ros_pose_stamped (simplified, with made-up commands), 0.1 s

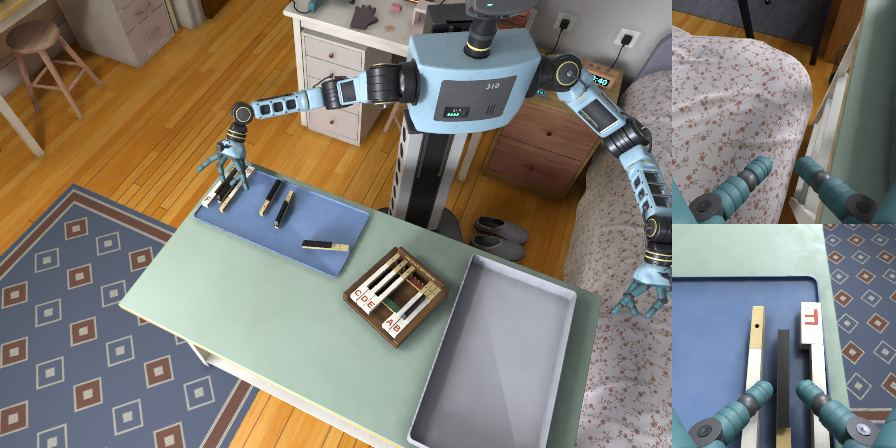R 74 -724 58, 60 -35 -72, -51 -86 0, 112, tips 19 -88 118, 19 88 118, -19 17 132, -19 -17 131. L 662 366 125, 70 -15 -69, -20 -98 0, 112, tips 19 88 119, 19 -88 119, -19 -17 132, -19 17 131. Base. Camera 1061 -457 1254, -55 5 -83, 9 100 0
right_pose: {position: {x: 0.0738, y: -0.7237, z: 0.0578}, orientation: {x: 0.894, y: -0.245, z: 0.361, w: 0.098}}
right_gripper: {position: 0.1117}
right_thumb: {thumb_x: 0.0186, thumb_y: -0.0877, thumb_z: 0.1185}
right_index: {index_x: 0.0186, index_y: 0.0883, index_z: 0.1182}
right_middle: {middle_x: -0.0186, middle_y: 0.0171, middle_z: 0.1317}
right_ring: {ring_x: -0.0186, ring_y: -0.0167, ring_z: 0.1312}
left_pose: {position: {x: 0.6623, y: 0.3664, z: 0.1250}, orientation: {x: 0.916, y: -0.093, z: 0.388, w: 0.042}}
left_gripper: {position: 0.1117}
left_thumb: {thumb_x: 0.0186, thumb_y: 0.0879, thumb_z: 0.1185}
left_index: {index_x: 0.0186, index_y: -0.0878, index_z: 0.1186}
left_middle: {middle_x: -0.0186, middle_y: -0.0169, middle_z: 0.1315}
left_ring: {ring_x: -0.0186, ring_y: 0.0170, ring_z: 0.1312}
base: {forward: 0.0000, left: 0.0000, turn_left: 0.000}

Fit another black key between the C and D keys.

right_pose: {position: {x: 0.0735, y: -0.7239, z: 0.0484}, orientation: {x: 0.894, y: -0.245, z: 0.361, w: 0.098}}
right_thumb: {thumb_x: 0.0186, thumb_y: -0.0878, thumb_z: 0.1184}
right_index: {index_x: 0.0186, index_y: 0.0885, index_z: 0.1180}
right_middle: {middle_x: -0.0186, middle_y: 0.0176, middle_z: 0.1315}
right_ring: {ring_x: -0.0186, ring_y: -0.0168, ring_z: 0.1311}
left_thumb: {thumb_x: 0.0186, thumb_y: 0.0884, thumb_z: 0.1189}
left_index: {index_x: 0.0186, index_y: -0.0878, index_z: 0.1187}
left_middle: {middle_x: -0.0186, middle_y: -0.0167, middle_z: 0.1315}
left_ring: {ring_x: -0.0186, ring_y: 0.0166, ring_z: 0.1311}
